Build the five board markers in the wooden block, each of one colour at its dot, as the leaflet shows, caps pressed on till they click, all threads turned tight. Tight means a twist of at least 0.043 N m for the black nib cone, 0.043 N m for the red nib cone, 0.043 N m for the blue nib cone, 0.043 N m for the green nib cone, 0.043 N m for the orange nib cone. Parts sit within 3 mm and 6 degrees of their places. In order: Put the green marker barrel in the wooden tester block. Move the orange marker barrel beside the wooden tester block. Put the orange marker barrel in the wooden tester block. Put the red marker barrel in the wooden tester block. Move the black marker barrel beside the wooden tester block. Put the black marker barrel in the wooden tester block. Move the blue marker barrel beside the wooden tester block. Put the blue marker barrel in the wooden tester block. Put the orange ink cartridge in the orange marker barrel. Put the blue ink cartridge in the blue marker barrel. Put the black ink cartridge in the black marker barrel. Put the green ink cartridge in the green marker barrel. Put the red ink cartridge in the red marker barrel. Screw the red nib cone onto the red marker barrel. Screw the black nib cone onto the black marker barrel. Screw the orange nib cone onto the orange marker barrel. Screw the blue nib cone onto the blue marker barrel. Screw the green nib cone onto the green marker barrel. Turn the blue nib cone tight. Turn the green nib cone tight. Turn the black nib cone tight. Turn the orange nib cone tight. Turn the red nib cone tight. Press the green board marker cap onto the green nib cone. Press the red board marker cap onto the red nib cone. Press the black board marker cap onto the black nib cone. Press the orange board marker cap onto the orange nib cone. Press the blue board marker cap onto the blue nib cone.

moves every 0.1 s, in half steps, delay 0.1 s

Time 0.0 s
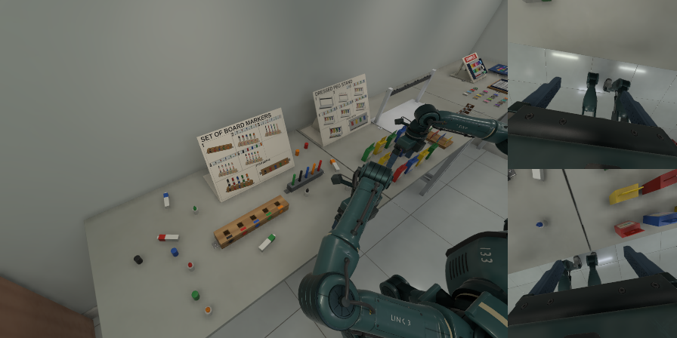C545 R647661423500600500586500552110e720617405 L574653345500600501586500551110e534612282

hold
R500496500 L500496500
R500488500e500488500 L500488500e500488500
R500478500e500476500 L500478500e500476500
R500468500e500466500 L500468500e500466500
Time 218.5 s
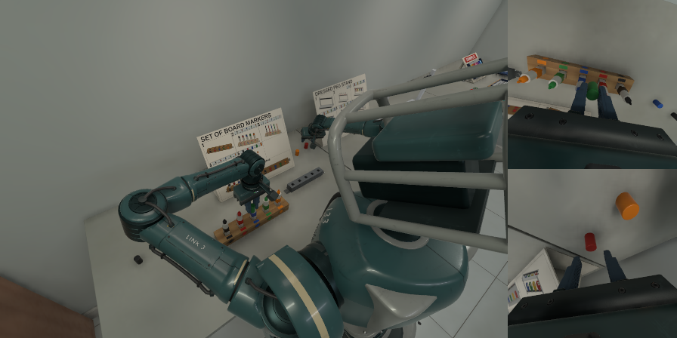C545 R569691496495585552400499491042e623619418 L501663369501600499418500443020e446596314

L559496584
L540508557
L518516527
L504514507
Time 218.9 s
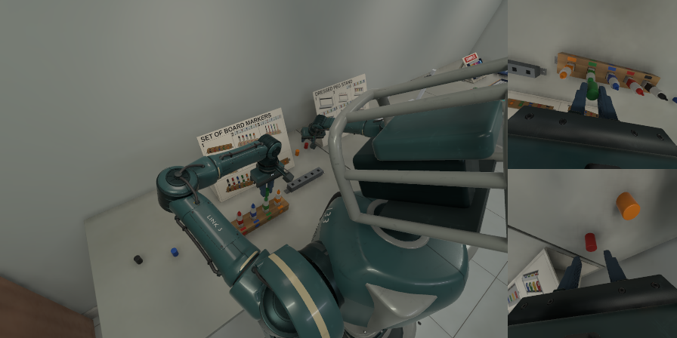C545 R569691497495585552400499492042e623619418 L512663383501600499418501443020e458596331

hold
L498500500
hold
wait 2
R500510500502498500500 L500510500
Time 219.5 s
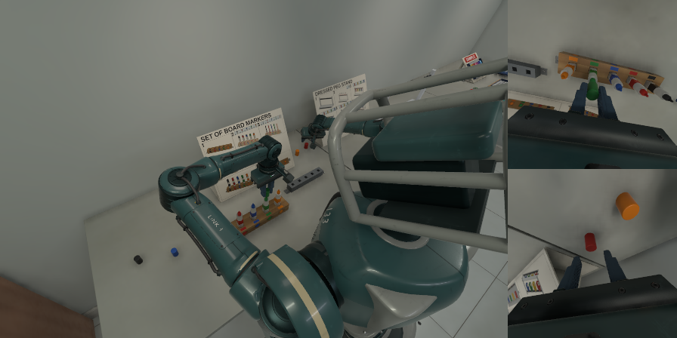C545 R569691496495585552400499491042e623619418 L513664384501600500418501443020e459597332

R498522500 L498520500
R498534498 L498526500
R498538498500500500472 L500528500
R500534498 L502528500
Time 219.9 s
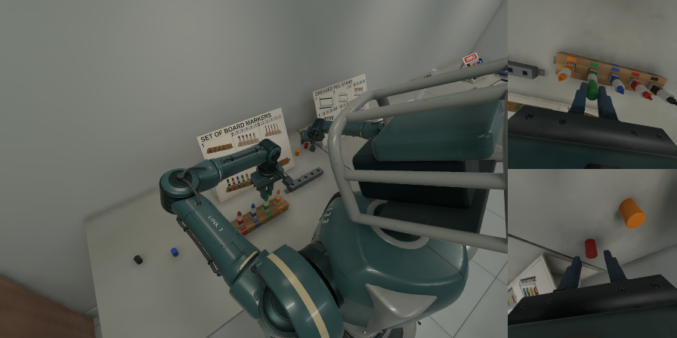C545 R568696496494585553400499491042e622621418 L512668384501600500418501443020e459599332

R500522500 L500522500
R500512500 L500516500
L500514498
hold
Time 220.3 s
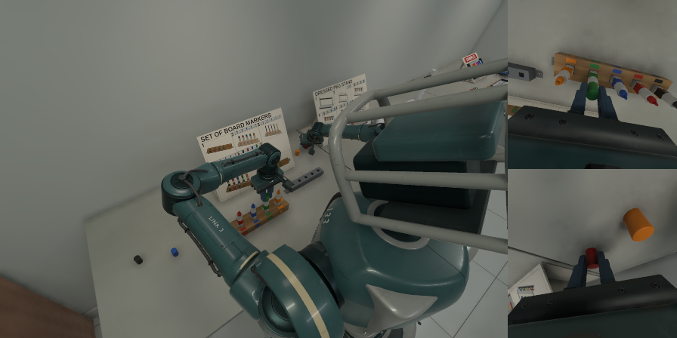C545 R568700496494585553400499491020e620624418 L512671384501600500418501443020e459602333

R500504500500500500493 L500514500500500500500
R500504500500500500504
hold
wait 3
R498486498 L500506500500500500522
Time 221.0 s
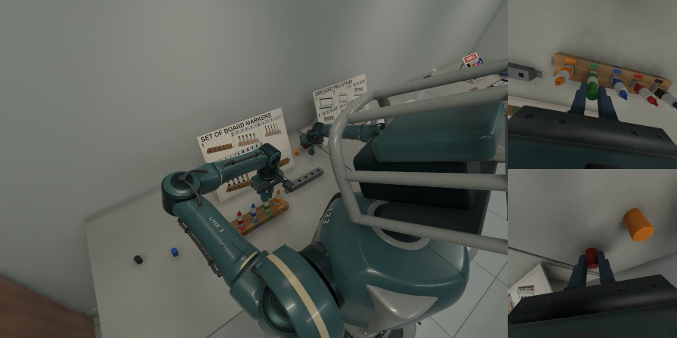C545 R568700496494585553400499491020e620624418 L512671384501600501418501443020e459602333

R495466493 L500502500
R480436473500498500500 L500496500
R467422445500494500500 L500492498e502488500
R450422422498492500500 L500480500
